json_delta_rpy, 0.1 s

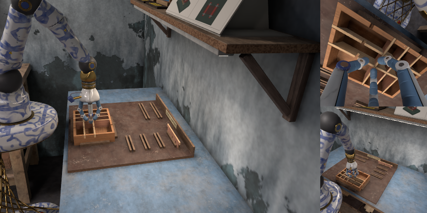R 376 -17 73, 0 -7 -100, -2 100 -7, 25, tips 0 -21 146, 18 9 146, -18 10 146. Base. Camera 359 -1172 666, 26 87 -42, 96 -26 6

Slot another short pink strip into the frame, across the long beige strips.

{"arm": {"position": {"x": 3.6, "y": -1.9, "z": 13.1}, "rotation": {"roll": -0.2, "pitch": 0.0, "yaw": -0.4}, "grip": 0.19, "index": {"index_x": 0.3, "index_y": 1.1, "index_z": 0.4}}}
